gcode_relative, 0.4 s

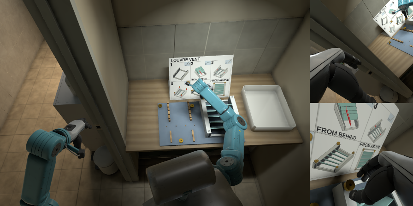R 564 -521 118, 0 0 -100, 19 -98 0, 34, tips 15 22 125, 21 71 126, 4 71 125. L 434 217 509, 0 0 -100, -82 57 0, 96, tips 15 12 123, 21 -106 124, 4 -106 125. Base. Camera 1 135 1216, 51 -26 -82, -51 -86 -4

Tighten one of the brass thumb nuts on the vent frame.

T1 G91 G1 X3.4 Y0.5 Z-17.8 A0.0 B0.0 C0.0 S34.1
